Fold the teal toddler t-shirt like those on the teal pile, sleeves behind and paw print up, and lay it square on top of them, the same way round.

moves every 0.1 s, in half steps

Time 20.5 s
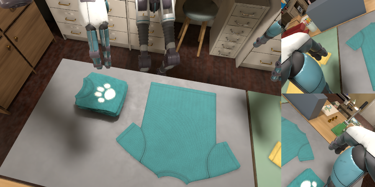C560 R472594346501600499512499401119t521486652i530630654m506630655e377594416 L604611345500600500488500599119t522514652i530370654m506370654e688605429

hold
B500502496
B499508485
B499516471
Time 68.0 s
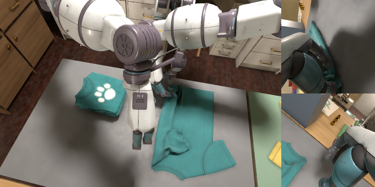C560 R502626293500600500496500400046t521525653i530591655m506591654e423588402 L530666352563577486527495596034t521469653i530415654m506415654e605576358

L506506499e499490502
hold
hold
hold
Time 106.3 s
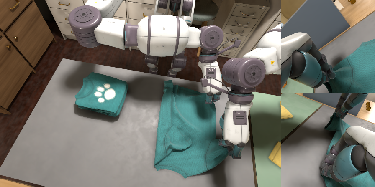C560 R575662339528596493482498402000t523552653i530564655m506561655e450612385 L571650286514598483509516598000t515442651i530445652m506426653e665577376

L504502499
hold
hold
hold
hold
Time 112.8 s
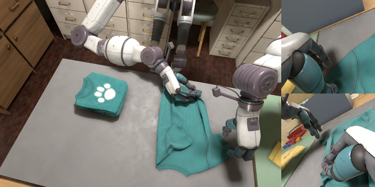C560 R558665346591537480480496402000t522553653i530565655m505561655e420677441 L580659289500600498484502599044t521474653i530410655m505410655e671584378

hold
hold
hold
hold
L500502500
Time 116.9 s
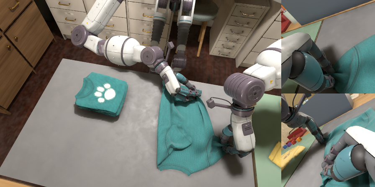C560 R558665346591537480480496402000t522553653i530565655m505561655e420677441 L581669289500600499468501595002t521456654i529435655m506432655e668589376

Li500506499m500505500
Lt500498500i500502500m500505500
Lt500498499m500506499
Lt502484495i500511496m501505498
Lt503471490i499519492m501508496
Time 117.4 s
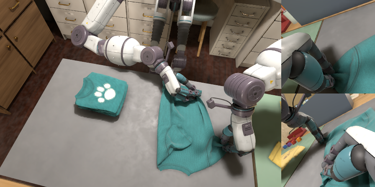C560 R558665346591537480480496402000t522553653i530565655m505561655e420677441 L581669289500600499468501595000t521456654i530437655m506437655e668589376

Lt505461484i498525488m501510494
hold
Lm501511494
hold
Li497525488
L500506498500502498500
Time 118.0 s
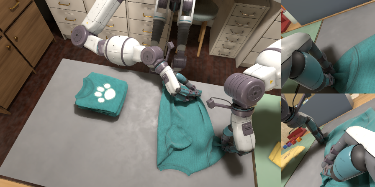C560 R558665346591537480480496402000t522553653i530565655m505561655e420677441 L581669289500600499468501595000t521453654i531436655m505439653e668589376

R500500498502500500500e505506503 L498500499499504494500
R499500496e510514506 L498490499498504490500
R499502494e512516507 L495484497497506486500
Re512514505 L493480498499506486500
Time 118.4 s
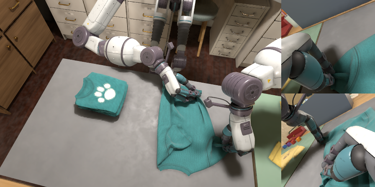C560 R558665345591537481480497402000t522553653i530565655m505561655e422680442 L581667288506600498471504595000t521453654i530436655m505439653e666587375

R499500496 L491480498499506486500
R499498496 L493478498498506484500
R499498496 L491478498498506484500
R499500496 L491480498498506484500
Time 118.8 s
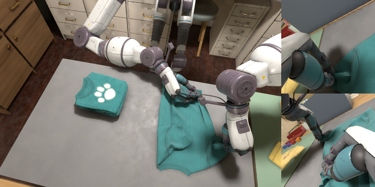C560 R558665344591537481480497402000t522553653i530565655m505561655e422680442 L580662288517599496475508597000t521453654i530436655m505439653e662584373

R499500496 L487482497498508484500
R499500496 L485480497498508482500
L483480498498508482500
R500498498 L480480501498508482500e469474489
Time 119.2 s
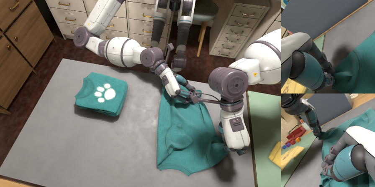C560 R558665343591537481480497402000t522553653i530565655m505561655e422680442 L577658287528596493482512598000t521453654i530436655m505439653e656581370

R500498498 L478480501499508480500
R499500496 L473478500499510480500
R497500497 L471480499501510479500
L473482500501510479500
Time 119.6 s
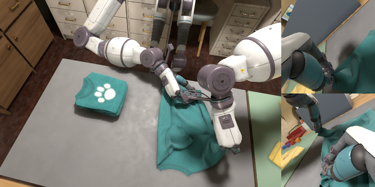C560 R558664343591537481480497402000t522553653i530565655m505561655e422680441 L572653287541591491491514599000t521453654i530436655m505439653e648576367

L482490502
R500500500 L494496501499502496500
R502500500
hold
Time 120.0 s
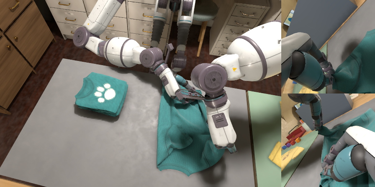C560 R557664343591537481480497402000t522553653i530565655m505561655e422680441 L570652287546588489494515599000t521453654i530436655m505439653e645575366

hold
hold
hold
L488494501500502490500
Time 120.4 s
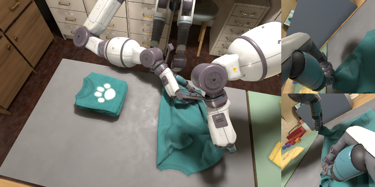C560 R557664343591537481480497402000t522553653i530565655m505561655e422680441 L570652287546588489494515599000t521453654i530436655m505439653e645575366

R500500502 L476490504500504482500e452482487
R499500502500502500500 L468488504501506477500e441478485
L470490503500506475500e443482487
L470494505501506477500e446484488
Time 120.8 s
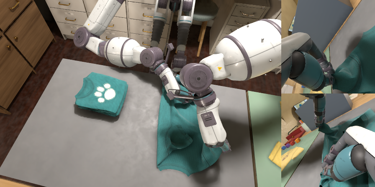C560 R557664343591537480479497402000t522553653i530565655m505561655e423680441 L565649288558580488500515599000t521453654i530436655m505439653e634571364

R502502500 L472498505501506479500i498526488
L472498505501506479500
L472500505501506479500
L472500505502506481500
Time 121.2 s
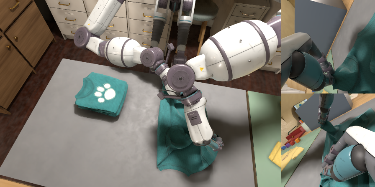C560 R558665343590537480479497402000t522553653i530565655m505561655e423680441 L560648289569571485507514599000t521453654i530436655m505439653e624569361

R500500502 L472500503502506483500
L474502504502506483500
L474502504503506487500
L472504505504504491500e464498496
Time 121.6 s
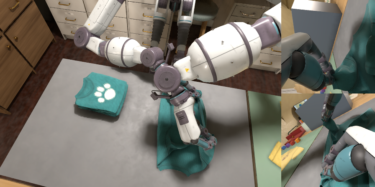C560 R558665343590537480479497402000t522553653i530565655m505561655e423681442 L555648290576562484512511599000t521453654i530436655m505439653e615569360

L472508505504504493500e464500496
L472512505502504493500e466504496
R500500502 L473516507502504493500e470510495
R500500502 L473518507503504495500e470510495
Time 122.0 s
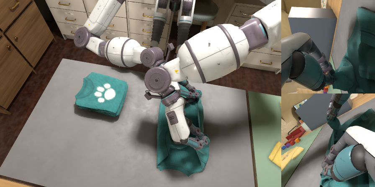C560 R558664343590537480479497402000t522553653i530565655m505561655e423681442 L549650291579559483515508599000t521453654i530436655m505439653e608570359

L473520507503504497500e474510496
L474518504503502497500e474512496
L474520504504502499500e476514495
R498500500 L474520504e475508498
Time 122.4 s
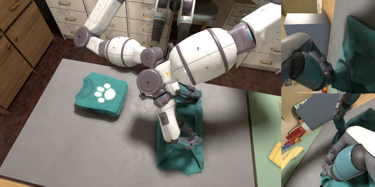C560 R558665344590537480479497402000t522553653i530565655m505561655e423681442 L543654292580557483517505598000t521453654i530436655m505439653e602572358

L477518506502502500500e477510497
R500502502 L477518506
R500500502 L476516504502502500500
L477522506
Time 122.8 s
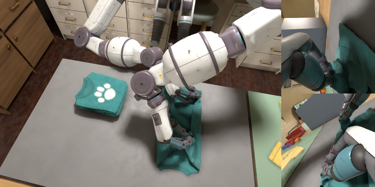C560 R558665344590537480479497402000t522553653i530565655m505561655e423681442 L539658293580557483518504598000t521453654i530436655m505439653e597575358

L478522503502502500500
L486514501
L496504501
hold
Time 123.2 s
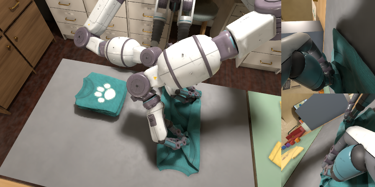C560 R558665344591537480479497402000t522553653i530565655m505561655e423681442 L535661293580557483519503598000t521453654i530436655m505439653e595577357

hold
hold
hold
R493500504500498500500e498502509 L496502501
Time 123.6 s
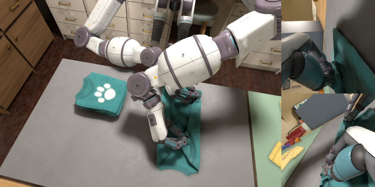C560 R558665344590537480479497402000t522553653i530565655m505561655e423681442 L535661293580557483519503598000t521453654i530436655m505439653e595577357

R487500505498498499500e496508519 L492502502500502498500
R485502506e498512525 L488504503
R485502506499500496500e498514525 L486504501499500496500
R485502506e495508522 L488504501
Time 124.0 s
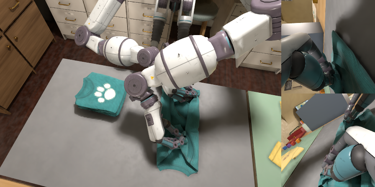C560 R555665345591536480480496402000t522553653i530565655m505561655e422683447 L533662294581556482520503598000t521453654i530436655m505439653e592578357

R485502506499500496500 L490504500499500496500
L494502499500500498500
hold
R500500500
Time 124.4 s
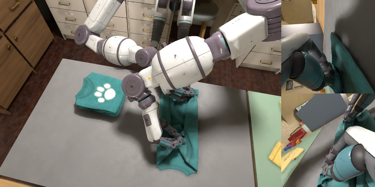C560 R553665346592534480480496402000t522553653i530565655m505561655e421683449 L532662294582555482519503598000t521453654i530436655m505439653e590578357

hold
Rt501514494 Li498526488
R496502501502500500500t500505497i499497498m501503499 L496500501t503477490i499515494m501500498
R494504501t499486500i500513501m501513499 L494500501t501500497i500493499m500486500
R492502502t500480501i500523500m500528501 L492500502t500518500i499484499m500480501
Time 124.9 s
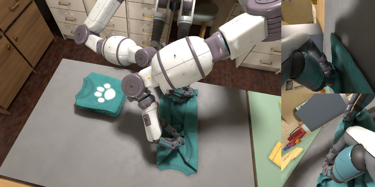C560 R552665346592534480480497402000t522552652i530568655m506565654e420683450 L531662294582555482520503598000t521452653i530434656m506435653e589579357

R493500504t500473501i500522500m500524501 L492500502t500522500i499477499m500475501
R493500504t500481500i500515499m500517500 L492500502t500520501i500479499m500483501
R493500504t499490500 L492500502t500508500i500489500m500492500
R492500502 L492500502t500501500i500497500
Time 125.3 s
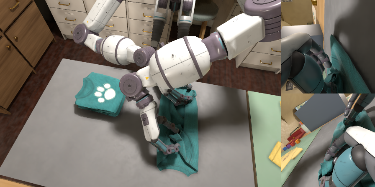C560 R550666347592534480480497402044t522526653i530590655m506590654e419682451 L530662294582555482520503598042t521474653i530411654m506411654e588579357

R492500502 L492500502
R493498504 L490500502i500501500
R491498504 L490500502
R490500502 L490500502
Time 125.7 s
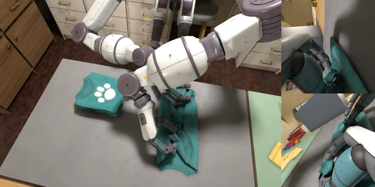C560 R549665347592534480480497402046t521525653i530591655m506591654e417681452 L528662295582555482520503598041t521473653i530411654m506411654e587580358

R488500503 L488498503
R487496505500500502500 L486496503500500502500t500498500e486494501
R483490506501500504500 L484492504501500504500t501494499i500503500m500501500
R479486505500498508500 L482486504502500508500t501491498i500505499m500503499
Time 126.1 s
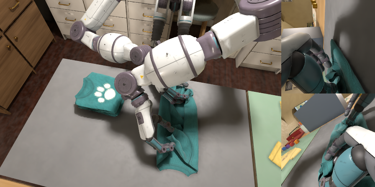C560 R546664348591536480480497402046t521525653i530591655m506591654e415679453 L525662295581556482519503598039t521471653i530412654m506412654e585579358

R474482504499498515500 L484484504503500512500t500502500i500500501m500500501
R475478506500498516500 L486482503503500514500i500498500
R475476506500498518500 L489482505504500516500
R479478505502498518500 L493480504504500516500t500502501i500499500
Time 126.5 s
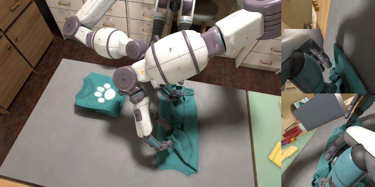C560 R541661350588544481481495402046t521525653i530591655m506591654e408670451 L522659296576562483519502598039t521471653i530413654m506412655e587577358

R479478505502498518500 L500480502504500516500m500500499
R481478505501498520500 L502480501504500518500
R481478505501496520500 L504480501504500518500
R483476506501496522500 L506478501505500519500e544486502
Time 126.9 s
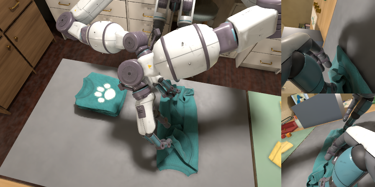C560 R536657351580557483484493402046t521525653i530591655m506591654e404661447 L521654297567573485519502598040t521472653i530412655m506412654e595576358

R483476506501496522500e485446473 L508476500505500521500
R484474504502496524500e487444470 L508474500505500521500
R484474504502496526500e491444469 L510474498506500523500
R487474505502496526500 L512478499506502525500
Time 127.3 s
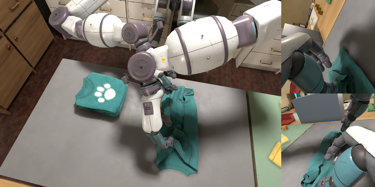C560 R532652352569571485488491401046t521525653i530591655m506591654e401650442 L522650297555583488519501598040t521472653i530412655m506412654e605573358

R488472503503494528500 L516474498506502525500
R489472505503494530500 L518474498508502527500
R489470505501494531500 L520472497508502527500
R491472504504492532500 L524472496507500529500
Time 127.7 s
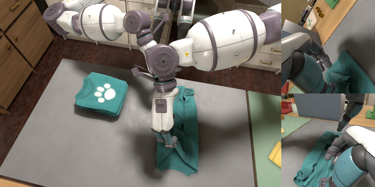C560 R529647353554583488493490401046t521525653i530591655m506591654e401640434 L525644297538592492521500598040t521472653i530412655m506412654e619574359

R492474502503492530500 L524474496507500527500
R494482501503496520500 L518484496504502518500
L506494501502502508500
hold
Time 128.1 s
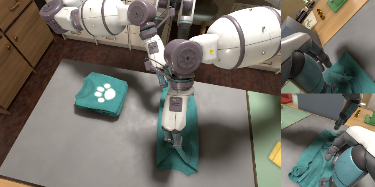C560 R527644354541591491498492400046t521525653i530591655m506591654e403633428 L528641296525597494522500598040t521472653i530412655m506412654e630576361

hold
hold
hold
R504500499
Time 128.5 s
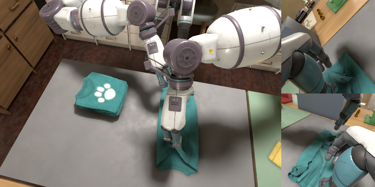C560 R527644354542591491498492400046t521525653i530591655m506591654e403633428 L528641297525597494522500598040t521472653i530412655m506412654e630576361

hold
hold
hold
R500502500499498504500t500501500i500499500m500499500 L528498506503502505500t500502500i500498500m500498501e538496512
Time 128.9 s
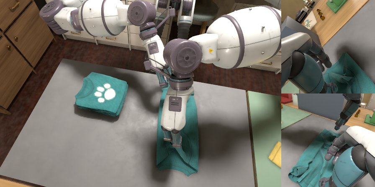C560 R527644354541591491498492400046t521525653i530591655m506591654e403633427 L528641297525597494522500598040t521472653i530412655m506412654e630576361

R500506500500498508500 L557496513505506511500
R502506500500498510500 L570492518506508515500m500498500
R504508499500496510500 L567496523506508515500
R500508498500496510500 L558498527506508515500
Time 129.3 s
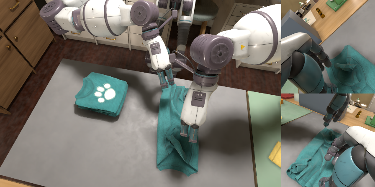C560 R528646354535593492501491400044t521526653i530590655m506590654e404632426 L542640301515599497527499596044t521474653i530410655m506410654e647578366

R498508499500496510500 L550498529506508515500e581514536
R498508499500498510500 L545498532505510513500e575510538
R502508500502496510500 L540498538505510511500
R504508499502496510500 L533502544505510511500
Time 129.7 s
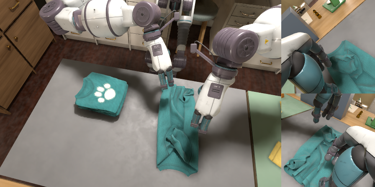C560 R527647354529596494504493400044t521526653i530590655m506590654e405630423 L550640309506600499535499594044t521474653i530410655m506410654e663581374

R503510497500496510500 L528508547505510513500
R503510497500494510500 L527512553503512514500
R503510497501494512500 L529516559503512512500e560520543
R505510497501496512500e510492481 L527520561503512512500e556518544
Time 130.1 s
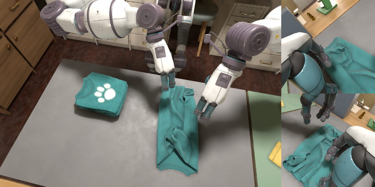C560 R527650353521598495508493401044t521526653i530590655m506590654e407629420 L555643320497600500542501591044t521474653i530410655m506409654e676586382

R505512497502496510500e509492486 L523522560504510509500
R505510497502496508500 L519522555504510507500
R506514499502496508500 L514524550503508505500
R505512497500498508500 L509522545501506504500
